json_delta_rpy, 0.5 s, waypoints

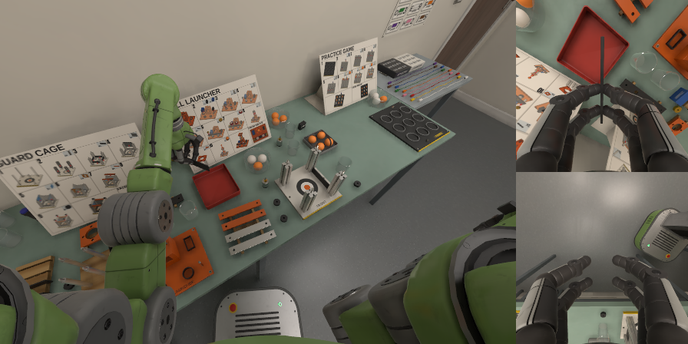R 228 -613 190, 0 0 -100, -47 88 0, 29, tips 19 -23 146, 18 23 147, -18 23 147, -18 -23 147. L 563 209 191, -1 1 -100, -88 48 1, 0, tips 18 6 146, 18 -7 146, -18 -7 146, -18 7 146. Base. Camera 106 -6 728, 58 -4 -81, -6 -100 0

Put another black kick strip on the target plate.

{"right": {"position": {"x": 0.0, "y": -0.1, "z": 0.0}, "thumb": {"thumb_x": -0.7, "thumb_y": -0.6, "thumb_z": 0.6}, "middle": {"middle_x": 0.0, "middle_y": 0.4, "middle_z": -0.4}, "ring": {"ring_x": 0.0, "ring_y": 0.0, "ring_z": 0.6}}, "left": {"position": {"x": -16.9, "y": -185.1, "z": 8.4}, "rotation": {"roll": -0.5, "pitch": -0.3, "yaw": -12.8}, "thumb": {"thumb_x": 0.0, "thumb_y": -22.6, "thumb_z": -13.4}, "index": {"index_x": 0.0, "index_y": 32.7, "index_z": -21.3}, "middle": {"middle_x": 0.0, "middle_y": 32.6, "middle_z": -21.9}, "ring": {"ring_x": 0.0, "ring_y": -31.9, "ring_z": -21.0}}, "base": {"forward": 0.0, "left": -0.1, "turn_left": 0.0}}
